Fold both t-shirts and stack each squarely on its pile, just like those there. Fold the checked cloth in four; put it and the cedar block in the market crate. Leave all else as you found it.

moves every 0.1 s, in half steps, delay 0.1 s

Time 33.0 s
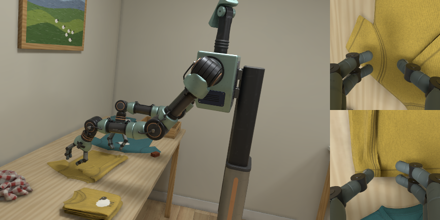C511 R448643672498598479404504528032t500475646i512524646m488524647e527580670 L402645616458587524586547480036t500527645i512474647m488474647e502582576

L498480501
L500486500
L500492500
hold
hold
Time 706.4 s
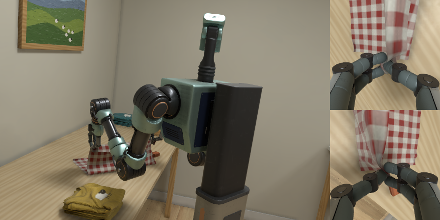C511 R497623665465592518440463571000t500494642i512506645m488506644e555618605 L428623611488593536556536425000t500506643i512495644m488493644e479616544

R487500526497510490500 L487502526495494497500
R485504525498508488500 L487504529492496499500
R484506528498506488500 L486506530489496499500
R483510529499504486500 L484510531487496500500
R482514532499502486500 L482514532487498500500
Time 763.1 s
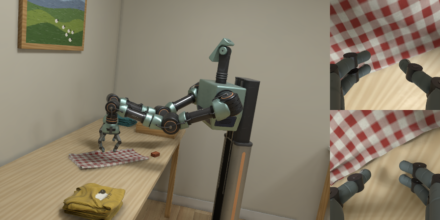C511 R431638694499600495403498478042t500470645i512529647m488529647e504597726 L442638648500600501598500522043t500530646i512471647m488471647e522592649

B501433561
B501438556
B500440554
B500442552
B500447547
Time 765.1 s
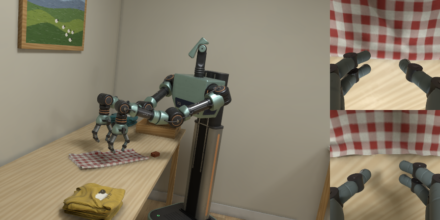C511 R424639688502600495421498439042t500470645i512529647m488529647e478597747 L453639650499600500580500560043t500530646i512471647m488471647e525592683

L503502503
L504510502
L504518502
L504524502
L504526502500498500500
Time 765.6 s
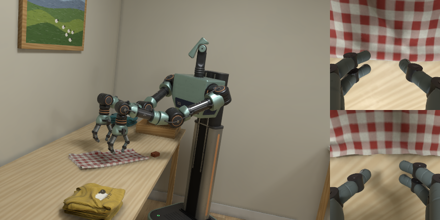C511 R424638688502600495421498439042t500470645i512529647m488529647e478597747 L453641651500600500580500560043t500530646i512471647m488471647e525593684

L503526500
L503526500
L503526503
L503526503
L503524503499498498500
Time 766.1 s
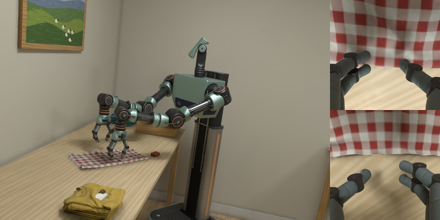C511 R424638688502600495421498439042t500470645i512529647m488529647e478597747 L453649651500600501579500561043t500530646i512471647m488471647e526594683

L504518502
L503512503
L504506502
hold
L503498500
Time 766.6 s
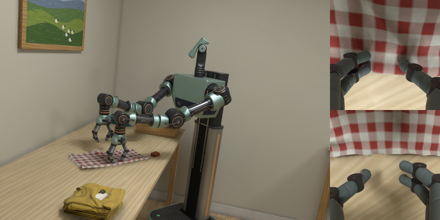C511 R424638688502600495421498439042t500470645i512529647m488529647e478597747 L453653651501600500579499562043t500530646i512471647m488471647e526594683

hold
hold
hold
L504500502
L504504502
L504506502
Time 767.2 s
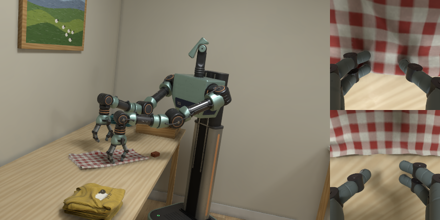C511 R424638688502600495421498439042t500470645i512529647m488529647e478597747 L453653651500600500579500562043t500530646i512471647m488471647e526594683

L503506503
L504506502
L504506502
L504508502
hold
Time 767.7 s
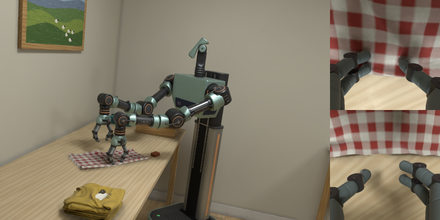C511 R424638689502600495421498439042t500470645i512529647m488529647e478597747 L453655651500600500579500562042t500530646i512471647m488471647e526593683

hold
hold
Lt500495499i500503500m500503500
L504506502t500491498i500506499m500506499
Lt500488497i500508498m500508498
Lt500489497i500509498m500509498
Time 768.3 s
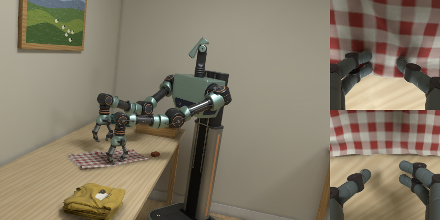C511 R424638688502600495421498439042t500470645i512529647m488529647e478597747 L452655650500600500579500562030t500523644i512476645m488476645e526593683

Li500507499m500507499
L507504505t500498500i500503500m500503500
Lt500501501i500501501m500501501
L505506503t500502502i500500501m500499501
Lt500503501i500499501m500499501
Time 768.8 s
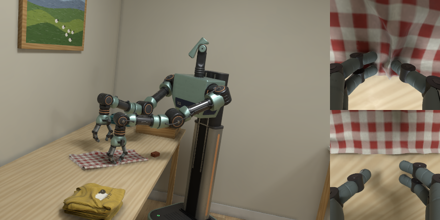C511 R424638689502600495421498439042t500470645i512529647m488529647e478597747 L452655650500600500579500562020t500518643i512481645m488482645e526593683

Lt500503501
Lm500498501
Lt500502501i500498501
Lt500503502m500497502
Lt500504502i500497502
hold
Lt500502501i500500501m500499501
Lt500498500i500501500m500501500
Lt500494498i500504499m500504499
Lt500491498i500506499m500506499
L508506504t500491497i500507498m500507498
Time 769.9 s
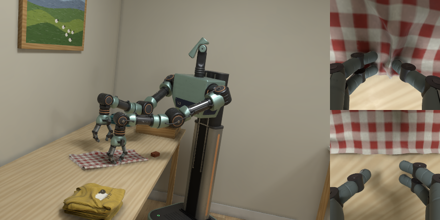C511 R424638689502600495421498439042t500470645i512529647m488529647e478597747 L452655650500600500579500562019t500518644i512482645m488482645e526593683

Lt500490497i500508498m500508498
Lt500491497i500508498m500508498
L505504503
Lt500497500i500504500m500504500
L504506502t500499501i500501501m500502501
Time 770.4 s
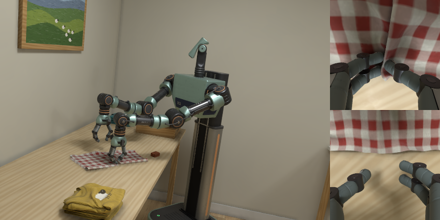C511 R424638689502600495421498439042t500470645i512529647m488529647e478597747 L453656650500600500579500562000t500508641i512490643m488490644e526593683

Lt500501501i500499501m500501501
Lt500501501i500498501m500500501
Lt500502501i500498501m500499501
Lt500503501
Lt500504503i500498502m500498502
L505506503t500501501i500498501m500499501
Lt500496499i500502500m500503500
Lt500492497i500505498m500506498
Lt500491497i500506498m500507498
Lt500489495i500508497m500509497
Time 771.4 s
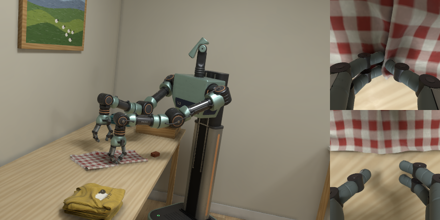C511 R424638689502600495421498439042t500470645i512529647m488529647e478597747 L452655650500600500579500562000t500508643i512492645m488491645e526593682

Lt500486493i500511496m500511495
Lt500481490i500515494m500516493
Lt500480489i500515493
Li500515493m500517493
hold
Li500516493m500517492
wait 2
R503502497 L505506503503500500500t500480489
R505504496 L507506502505500503500
R506508492501500502500 L507504502509500505500
R510512490 L507504502512500508500i500516492
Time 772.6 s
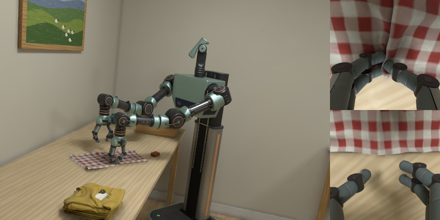C511 R424640688501600495421498439042t500470645i512529647m488529647e478597746 L452655650498600503579500562000t500506643i512492645m488492645e527594682

R511514486503500500500 L507502502516500510500
R511516486 L507502502516500510500m500517492
R511518486503498500500 L506502501514500511500
R512520490 L506502501514500511500
R511520488501500502500 L506502501513500510500
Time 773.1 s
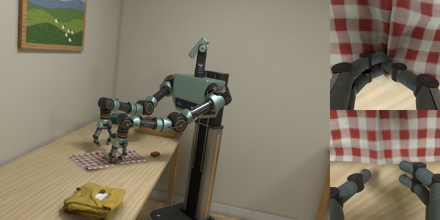C511 R427644684501600498421500439042t500470645i512529647m488529647e479595744 L453655650488598515579500562000t500506643i512492645m488492645e530599679

R511520488501500502500 L504502502511500507500
R513522487 L504502502509500505500
R511522488501500502500 L505502503507500505500
R511522491501500502500 L505502503505502503500
R511520491 L503502503504502502500
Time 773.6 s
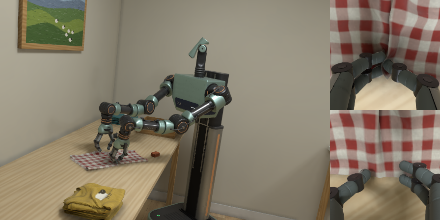C511 R429650681500600499421500439042t500470645i512529647m488529647e480594743 L453654650483596521578500562000t500506643i512492645m488492645e532600678

R511516494 L503502503504500502500
R506510495501500502500
hold
hold
R503498503
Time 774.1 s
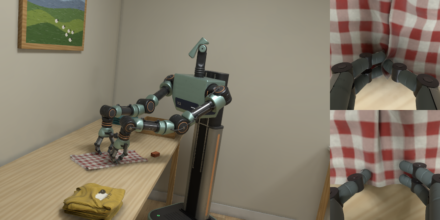C511 R430653679500600500421500439042t500470645i512529647m488529647e480592741 L453654650482596523579500562000t500506643i512492645m488492645e532600677

hold
hold
R501500502
R503504503
R503506503
R503506503
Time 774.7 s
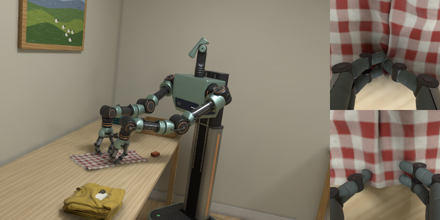C511 R430654679500600500421500439042t500470645i512529647m488529647e480592742 L453654650482596523579500562000t500506643i512492645m488492645e532600677

R503506503
R503508503
hold
hold
hold
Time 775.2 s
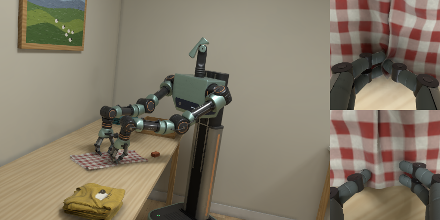C511 R430654679499600500421499439042t500470645i512529647m488529646e480592741 L453654651482596523579500562000t500506643i512492645m488492645e532600677

Rt500502500i500498500m500499500
Rt500507498i500495499m500495499
Rt500512497i500492498m500492498
Rt500511497i500492498m500491498
R504504505t500511497i500491498m500491498
R504504505t500506500m500494500
R504504505500498497500i500496500m500496500
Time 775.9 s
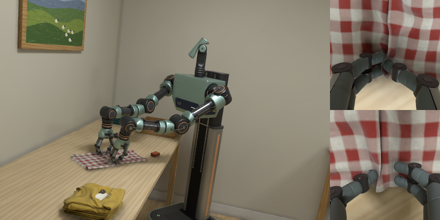C511 R430655679499600500421499439018t500484642i512519644m488519644e480592742 L453654650482596523579500562000t500506643i512492645m488492645e532600677

R503504503t500500501i500498501m500498501
R503506503502500499500t500500501
Rt500499501i500500501m500500501
R504508505t500501501i500499501m500499501
hold
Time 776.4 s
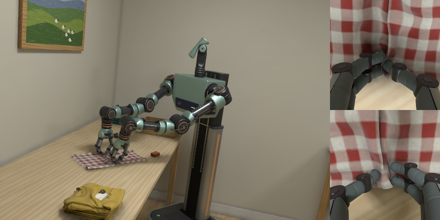C511 R430655679500600500421500438015t500484643i512516645m488516645e479590741 L453654651482596523579500562000t500506643i512492645m488492645e532600677

Rt500505499i500496500m500496500
R504506505t500507498i500494499m500494499
Rt500512495i500491497m500490497
Rt500510496i500492497m500491498
Rt500509496i500492497m500491497
R505504506t500506498i500494498m500493498
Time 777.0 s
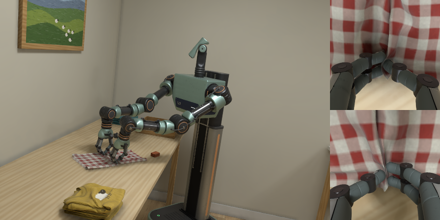C511 R430655679500600500421500438000t500493641i512509644m488510643e479590741 L453654650482596523579500562000t500506643i512492645m488492645e532600677

R505506506t500505499i500495499m500495499
R504506505t500504499i500496499
Rt500503500i500497500m500496500
Rt500502500i500498500m500497500
Rt500505499i500495499m500495499
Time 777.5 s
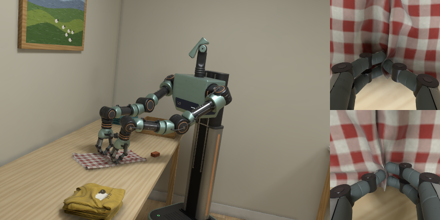C511 R430655679500600500421500438000t500493642i512509644m488509644e479590741 L453654651482596523579500562000t500506643i512492645m488492645e532600677

hold
Rt500510495i500491496m500490496
Rt500511495
Rt500516492i500486494m500485494
Rt500518490i500485493m500484493
R504506505
Ri500485493
Ri500485493
hold
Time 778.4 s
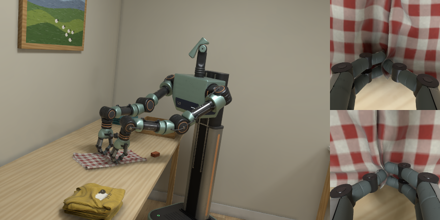C511 R430655679500600500421500438000t500494642i512507644m488508644e479590741 L453654650482596523579500562000t500506643i512492645m488492645e532600677

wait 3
R504502505499500498500 L504500502
R505498506495500497500 L504496502499500498500
R503492507493500495500m500485493 L501488502496500495500
R502484506492500494500 L501480502493500495500
R504476505492500494500 L503474503493500495500
R504472505493500495500m500485493 L503474503493500495500
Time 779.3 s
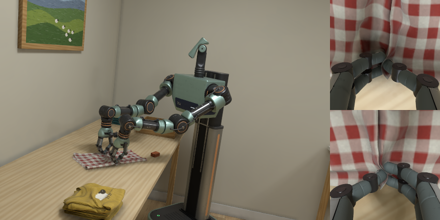C511 R430653679504600495421500438000t500494642i512506644m488507644e480594743 L453652650485597520579500562000t500506643i512492645m488492645e531600678

R504470505495500497500t500517490 L500470503495500497500
R503470503495500497500 L501470502495500497500
R503470503496500495500 L503472503495500497500
R503468503497500497500 L503470503496500495500
R501468502496500498500 L503468503497500497500
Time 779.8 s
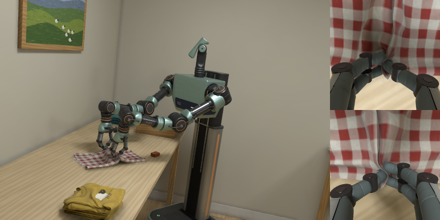C511 R431646679507599491421500438000t500494642i512506644m488507644e479595744 L453645650488598515579500562000t500506643i512492645m488492645e529597680

R504470502 L503470500497500497500
R503474503499500498500 L503474500496500498500
R503480503499500498500 L501480502
R501488502 L503490503499500498500
hold
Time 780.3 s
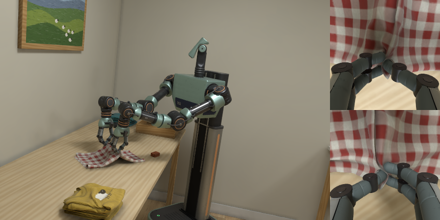C511 R431640679509599489421500438000t500494642i512506644m488507644e479595744 L453639650490599513579500562000t500506643i512492645m488492645e528596680

hold
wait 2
R503496503 L501496502
R501490502e497488500 L501490502e499488498
R501480502e496476501 L504480502e499478498
R501468502e497462500 L504468502e500466497
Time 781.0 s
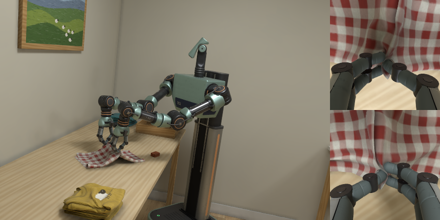C511 R431639679509599489421500438000t500494642i512506644m488507644e479594744 L453639650491599513579499562000t500506643i512492645m488492645e528595680

R503458503e497456500 L504458502e499456496
R503450503e496452498 L503448503e497452497
R503446503e496450498 L501444502e497450497
R504452502e496452498 L501452502e497452497
R504456502e497454500 L503458500e499454496
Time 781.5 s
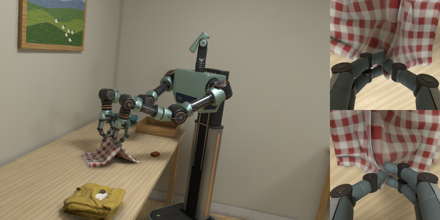C511 R431628679509599489421500438000t500494642i512506644m488507644e479585744 L453628651491599513579500562000t500506643i512492645m488492645e528585680

R501458502e497454500 L503460500e499454496
R501462502e496456501 L504460502e500456497
R503458503e496454501 L503456503e499454498
R503452503e497452500 L503452503e497452497
R503454503e496452498 L503456503e497452497
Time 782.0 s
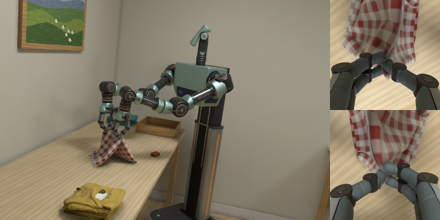C511 R431617679509599489421500438000t500494642i512506644m488507644e479572744 L453616650491599513579499562000t500506643i512492645m488492645e528573680

R503456500e496452498 L503458500e499452496
R504462502e497454500 L503462500e499456496
R503458503e497454500 L503458500e499454496
R503454503e494450499 L503454503e497452497
R501456502e494450499 L503456503e499452498
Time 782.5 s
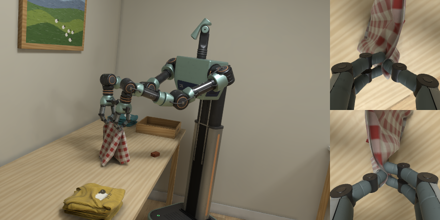C511 R431606679509599489421500438000t500494642i512506644m488507644e479561744 L453606650491599513579499562000t500506643i512492645m488492645e528562680

R503460503e494452499 L503458503e499454498
R503458503e496452501 L504456502m500518492e499454496
R503456503e497452500 L504456502e499452496
R503454500e496450498 L504456502i500516492e499450496
R504454502e496450498 L501454502e497450497
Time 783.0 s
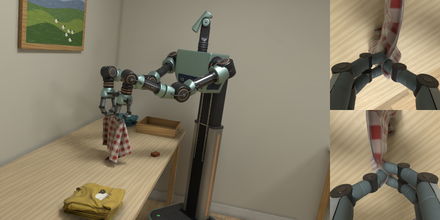C511 R431595679509599489421500438000t500494642i512506644m488507644e479550744 L453595650491599513579499562000t500506643i512493645m488492645e528551680

R503458503e496452498 L501458502e499452496
R503466503e496456501 L503466503e500456497
R503478503e496464501 L504478502e500466497
hold
R503496503
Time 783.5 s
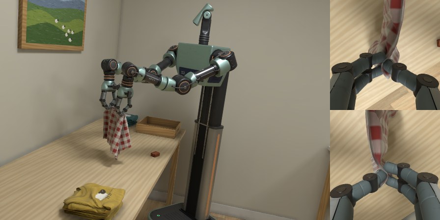C511 R431587679509599489421500438000t500494642i512506644m488507644e479542744 L453587650491599513579499562000t500506643i512493645m488492646e528543680

hold
L501494502
hold
hold
hold
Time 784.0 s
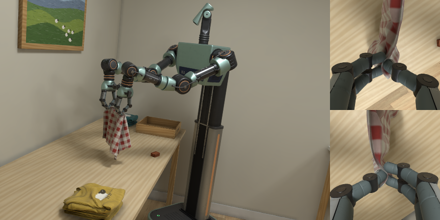C511 R431587679509599489421500438000t500494642i512506644m488507644e479543744 L453587650491599513579499562000t500506643i512493645m488492646e528543680

hold
hold
hold
hold
hold
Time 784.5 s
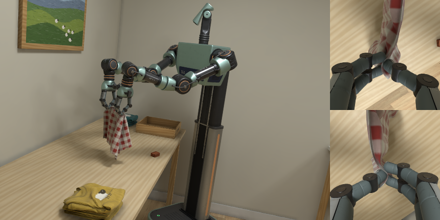C511 R431587679509599489421500438000t500494642i512506644m488507644e479542744 L453587650491599513579499562000t500506643i512493645m488492646e528543680

hold
hold
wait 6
B498500498
B492500493
B484499487
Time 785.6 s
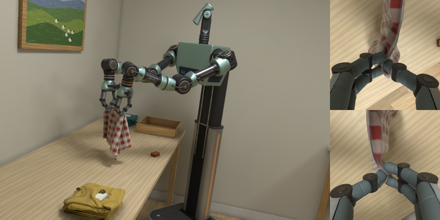C511 R430587680509599489421500439000t500494642i512506644m488507644e480542746 L453587651491599513579499562000t500506643i512493645m488492646e528543681

B476499480
B468499472
B460499465
B453499460
Lt500480488 B447499455
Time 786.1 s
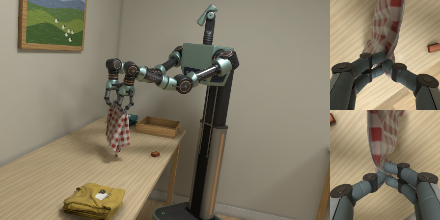C511 R436587703508599488416500446000t500494642i512506644m488507644e492543766 L455587672492599514584499554000t500506643i512493645m488492646e534544697

B441500449
B436500444
Lm500518491 B432500440
B429500438
B428500438
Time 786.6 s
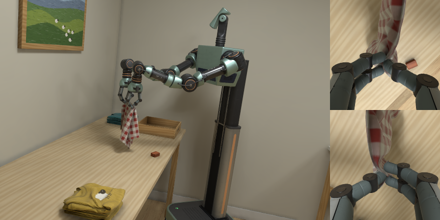C511 R450588744506599487408500462000t500494642i512506644m488507644e515543794 L463587710495599515592499539000t500506643i512493645m488492646e545543719

B424500434
B425500434
B425501435
B425501435
B429500438
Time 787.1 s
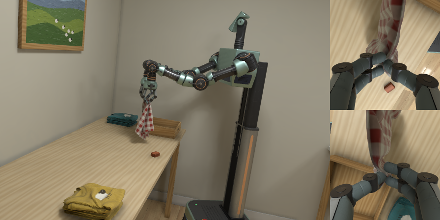C511 R484587799502599486401500486000t500494642i512506644m488507644e564543833 L489587762499599515599499514000t500505643i512493645m488492646e572543752

B433499441
B436500444
B440500448
B445500452
B451499458
